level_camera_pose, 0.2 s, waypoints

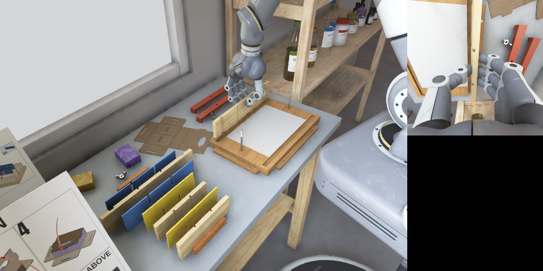R 105 576 907, -8 100 5, -74 -9 67, 6, tips 0 -17 176, 30 12 178, 0 12 178, -30 13 178. Camera 675, -4 62 78, 100 6 0
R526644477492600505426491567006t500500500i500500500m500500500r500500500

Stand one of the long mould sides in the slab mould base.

R527645475493600505426491567000t500519492i500489496m500489496r500490496
